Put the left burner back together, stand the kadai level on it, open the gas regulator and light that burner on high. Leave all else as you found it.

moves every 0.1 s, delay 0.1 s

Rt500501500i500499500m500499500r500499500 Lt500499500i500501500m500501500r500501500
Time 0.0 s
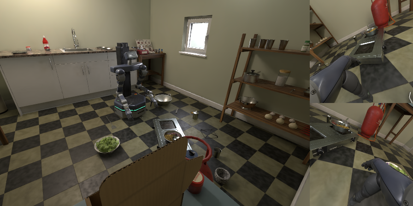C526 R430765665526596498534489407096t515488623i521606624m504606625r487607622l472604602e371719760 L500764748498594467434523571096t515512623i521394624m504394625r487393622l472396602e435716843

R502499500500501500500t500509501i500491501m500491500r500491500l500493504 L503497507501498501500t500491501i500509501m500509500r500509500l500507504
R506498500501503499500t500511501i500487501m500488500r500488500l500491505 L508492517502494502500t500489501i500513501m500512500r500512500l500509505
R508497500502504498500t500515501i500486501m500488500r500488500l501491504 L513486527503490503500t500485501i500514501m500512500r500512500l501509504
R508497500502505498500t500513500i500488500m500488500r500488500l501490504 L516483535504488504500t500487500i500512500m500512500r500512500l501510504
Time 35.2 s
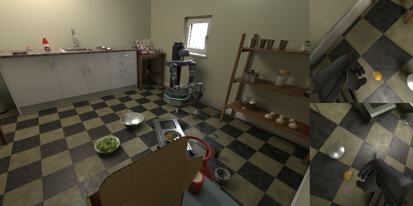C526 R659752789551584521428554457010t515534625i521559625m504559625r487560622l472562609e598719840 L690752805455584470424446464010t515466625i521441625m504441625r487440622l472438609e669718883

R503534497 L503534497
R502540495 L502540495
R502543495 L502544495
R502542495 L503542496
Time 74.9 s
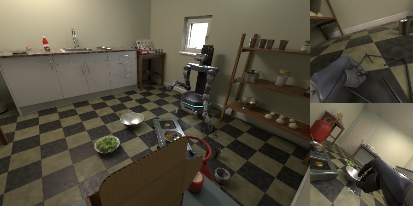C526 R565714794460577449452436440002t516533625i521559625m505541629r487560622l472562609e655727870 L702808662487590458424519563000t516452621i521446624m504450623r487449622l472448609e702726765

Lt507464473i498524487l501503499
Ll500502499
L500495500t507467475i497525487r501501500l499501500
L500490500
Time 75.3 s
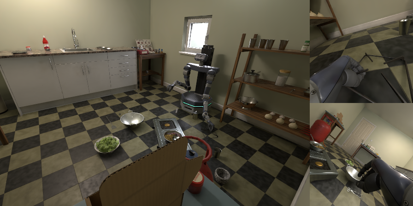C526 R565714794460577449452436440002t516533625i521559625m505541629r487560622l472562609e655727870 L702808662487590458424519563000t515449620i522445625m505451623r487450622l474450608e702726765

L500484499499501500500
L501479499499502500500l498500500
L501474500
L501469500500502500500
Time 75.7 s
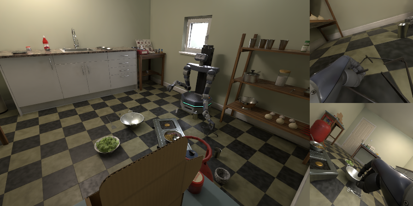C526 R565714794460577449452436440002t516533625i521559625m505541629r487560622l472562609e655727870 L702799662487590458426519564000t516449620i522445625m505451623r488451622l474451608e703727771

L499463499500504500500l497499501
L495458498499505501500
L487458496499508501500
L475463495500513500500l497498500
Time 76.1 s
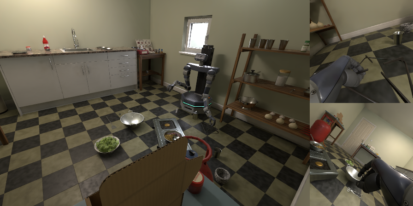C526 R565714794460577449452436440002t516533625i521559625m505541629r487560622l472562609e655727870 L699782661483590459431519570000t516449620i522445625m505451623r488451622l473450609e705729777

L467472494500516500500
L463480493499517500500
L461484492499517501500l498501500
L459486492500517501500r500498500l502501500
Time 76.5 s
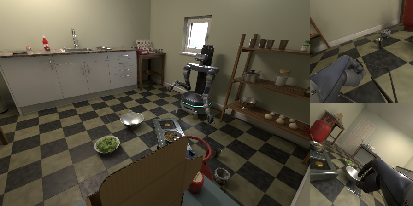C526 R565714794460577449452436440002t516533625i521559625m505541629r487560622l472562609e655727870 L682773658473589464451519585000t515447619i522446625m505451623r488450622l471449609e704728775

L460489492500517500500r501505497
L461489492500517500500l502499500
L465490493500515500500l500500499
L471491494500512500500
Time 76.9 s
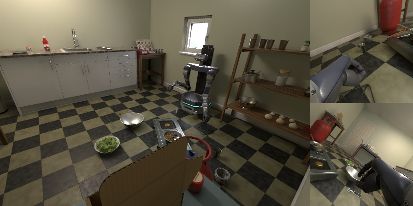C526 R565714794460577449452436440002t516533625i521559625m505541629r487560622l472562609e655727870 L665768655466590472473519594000t515447619i522446625m505451623r489455619l473449609e701727769

L481494496500508500500
L492496498
L499499500t505474482i498521489m499507496r500499500l500500501
Lt503481487i498517492m499505498r499498501l500499501
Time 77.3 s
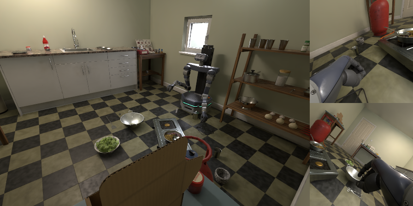C526 R565714794460577449452436440002t516533625i521559625m505541629r487560622l472562609e655727870 L660766654464590475480519596000t515447619i522445625m504451623r489455619l473449608e700726766

Lt502488492i499513495m499503499r499497501
L503501503500498500500t503493494i499510497m501501500r499496501l500498500
L509505509500494500500t500514504i498494502m500493502r499490502l499493501
L515509515500489500500t499530508i501484503m499486502r500485502l499488501
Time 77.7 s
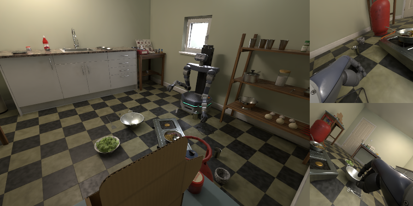C526 R565714794460577449452436440002t516533625i521559625m505541629r487560622l472562609e655727870 L662768656465590473476519595000t514442614i522452623m503452623r488450620l473447609e700726768

L520512519500486500500t499535509i502479503m500480503r500482501l500488500
L522514521500484500500i503479504l500491500
L523515522500483500500i500488502l500492500
L524515522500482500500t500506501i498497500l500495500
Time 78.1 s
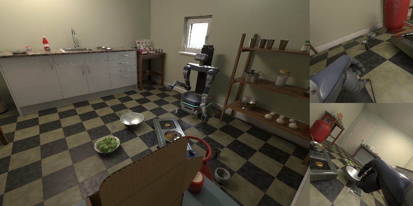C526 R565714794460577449452436440002t516533625i521559625m505541629r487560622l472562609e655727870 L671774664472590466455519587028t513475623i525431626m503433626r488433621l472433610e704729778

L524515522500482500500t501501501
L523515522500483500500t501499501i498501500
L524515523499483500500i499501500
L523515522499483500500
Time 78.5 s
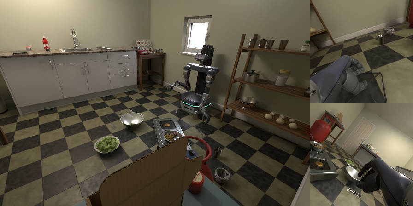C526 R565714794460577449452436440002t516533625i521559625m505541629r487560622l472562609e655727870 L683780674482589459433520572029t514475624i522432626m503432626r488432621l473430609e710730784

L522514521500483500500
L520513519501485500500t501499500i499501499
L517511516501488500500
L511507510500492500500
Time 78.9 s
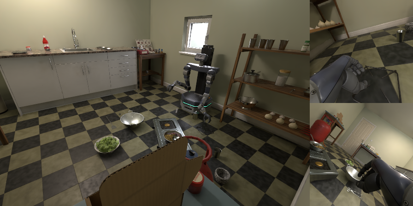C526 R565714794460577449452436440002t516533625i521559625m505541629r487560622l472562609e655727870 L692786682492590456419520555027t515475624i521433625m503432626r488432621l473430609e713730786

L504502504500496500500
hold
hold
hold
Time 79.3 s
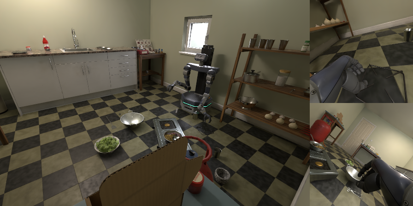C526 R565714794460577449452436440002t516533625i521559625m505541629r487560622l472562609e655727870 L693787683494590456417520552027t515474624i521433625m503432626r488432621l473430609e713730786

L499510499500499500500
L497520498500498500500
L497525497500498500500
L497526498500498501500
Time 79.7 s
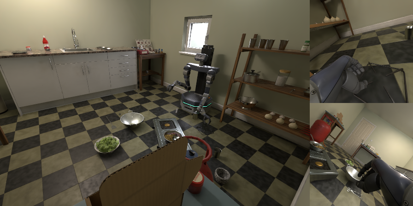C526 R565714794460577449452436440002t516533625i521559625m505541629r487560622l472562609e655727870 L692794682495590456416520550027t515474624i521433625m503432626r488432621l473430609e709730783

L498524499
L500519500
L500515500
L500513500
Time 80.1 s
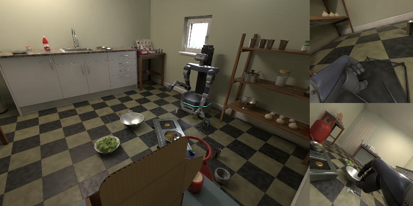C526 R565714794460577449452436440002t516533625i521559625m505541629r487560622l472562609e655727870 L692804682495590456415519549027t515474624i521433625m503432626r488432621l473430609e705729779

L500511500
L500509501
L500505500
hold
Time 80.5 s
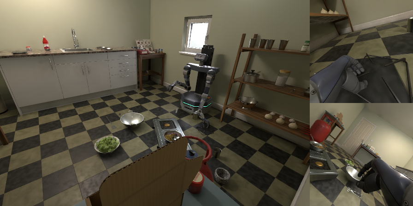C526 R565714794460577449452436440002t516533625i521559625m505541629r487560622l472562609e655727870 L692808682494590456415519549027t515474624i521433625m503432626r488432621l473430609e703729777

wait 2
Lt500496500i500504500m501506499r500504500l500505500
hold
Lt500496500i500504500m500506500r500504500l500505500
Lt500496500i500504500m500504500r500504500l500505500
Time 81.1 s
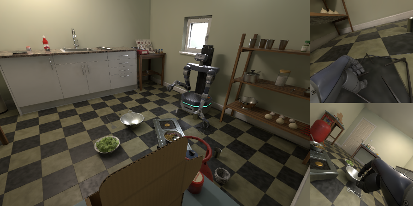C526 R565714794460577449452436440002t516533625i521559625m505541629r487560622l472562609e655727870 L692808682494590456415519549020t515471624i521436625m504437625r488435621l473435609e703729777

Li500504500m500504500r500504500l500505500
Lt500497500i500505500m500505500r500504500l500505500
Lt500496500i500505500m500505500r500505500l500506500
Lt500496500i500505500m500505500r500505500l500506500
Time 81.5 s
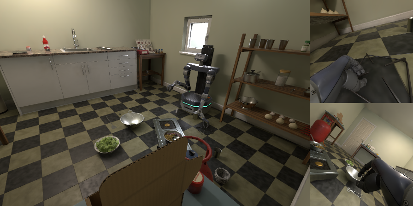C526 R565714794460577449452436440002t516533625i521559625m505541629r487560622l472562609e655727870 L692808682494590456415519549011t515468624i521441625m504442625r488440621l473440609e703729777

Lt500496500i500505500m500505500r500505500l500506500
Lt500496500i500500499m500505500r500505500
Lt500496500i500499500r500505500
Lt500496500i500498500
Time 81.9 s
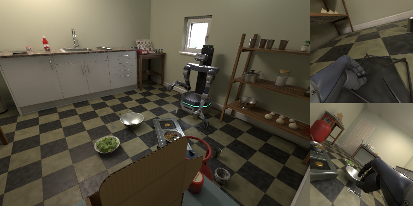C526 R565714794460577449452436440002t516533625i521559625m505541629r487560622l472562609e655727870 L692808682495590456415519549002t515463624i521444625m504448625r488446622l473447610e703729777

Lt500496500
Lt500494498i500504499m500502499r500503500l500503500
Lt502480492i499511496m500506497
Lt504469483i499518492m501510494l501503499
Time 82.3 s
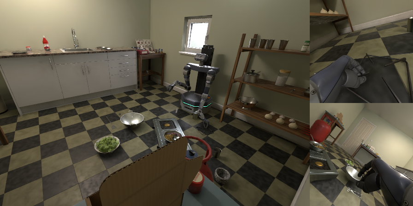C526 R565714794460577449452436440002t516533625i521559625m505541629r487560622l472562609e655727870 L692808682494590456415519549000t515460624i521444625m504449625r488450622l472448610e703729777

L500499500t505465479i499519490m501511494l502503499
L500496500t506465477i499522488r500501500l501502499
L500491500t506468477i499522488m501509495
L500486500t507468476i498524487l499501499
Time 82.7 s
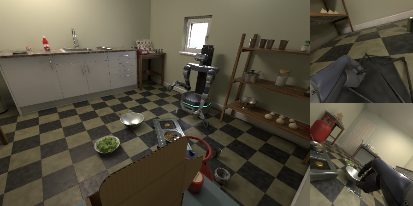C526 R565714794460577449452436440002t516533625i521559625m505541629r487560622l472562609e655727870 L692807682494590456415519549000t515449619i522445625m503454623r488452622l473450609e704729778

L500483499500501500500t507467476i498525487m502509495
L501480500i498526487r500501500l498500500
L500475500499501500500
L500470500i498527486l497499501
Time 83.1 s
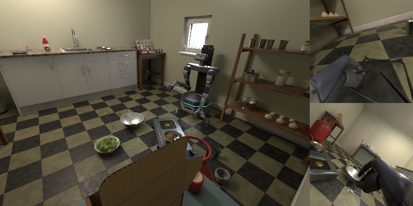C526 R565714794460577449452436440002t516533625i521559625m505541629r487560622l472562609e655727870 L692800682494590456416519550000t515447619i522444625m504455623r488452622l475452608e708729782

L500467499499501500500l496499501
L498467499500503500500
L495468499500504500500l496500500
L490470499499504500500
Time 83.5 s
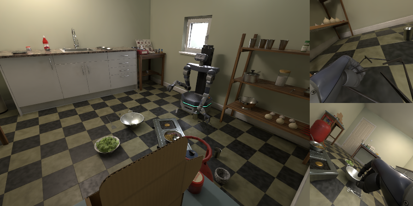C526 R565714794460577449452436440002t516533625i521559625m505541629r487560622l472562609e655727870 L691786682493590457417519553000t515447619i521444625m504455623r488453622l475451609e712730785

L486472498499506500500
L482476498499507501500l495499501
L478480497499508501500
L476484497500509500500l494499501
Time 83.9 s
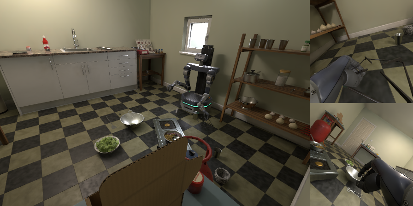C526 R565714794460577449452436440002t516533625i521559625m505541629r487560622l472562609e655727870 L684775681489590457422519560000t515447619i521444625m504455623r488453622l475452608e712730785

L475487497500509500500
L475488497499509501500
L475488496499509501500
L475488497499508500500
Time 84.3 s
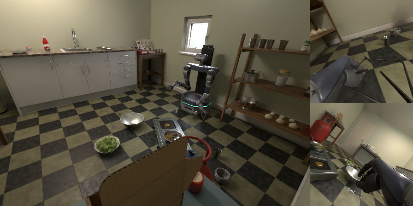C526 R565714794460577449452436440002t516533625i521559625m505541629r487560622l472562609e655727870 L673769680483590459432519570000t515447619i521444625m504455623r488453622l475451609e709730783

L475488497499508500500l494499501
L478489497500508501500
L483491497500506501500
L489494498499504501500
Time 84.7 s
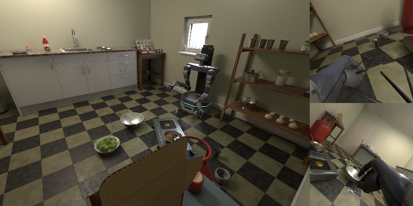C526 R565714794460577449452436440002t516533625i521559625m505541629r487560622l472562609e655727870 L662765678478590461440519578000t515447619i521444625m504455623r488453622l474451609e706729781

L495497500l494500500
hold
hold
Ll493499501
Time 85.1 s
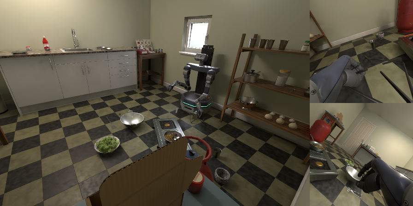C526 R565714794460577449452436440002t516533625i521559625m505541629r487560622l472562609e655727870 L660764678477589462442519579000t515447619i521444625m504455623r488453622l474451609e706729781

B499497500
B497490501
B493480503
B490470505
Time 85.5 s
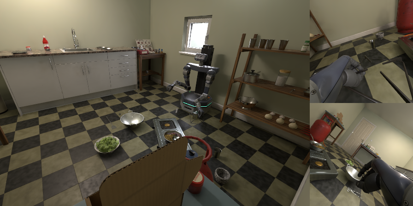C526 R563714796460577449453436440002t516533625i521559625m505541629r487560622l472562609e653727874 L659764681477589462442519579000t515447619i521444625m504455623r488453622l474450610e704729785

B487460506
B485452507
B483446508
B481442509
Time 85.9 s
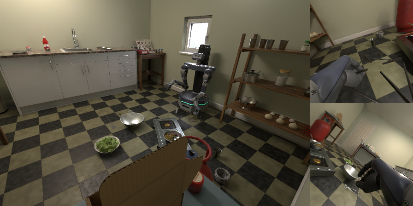C526 R555714811462577448454436439002t516533625i521559625m505541629r487560622l472562609e642727892 L653764697478589461441519578000t515447619i521444625m504455623r488453622l474450610e694729804

B480439509
B480438509
L500499500500500500500l493500500 B480440509
L500499500 B481443509
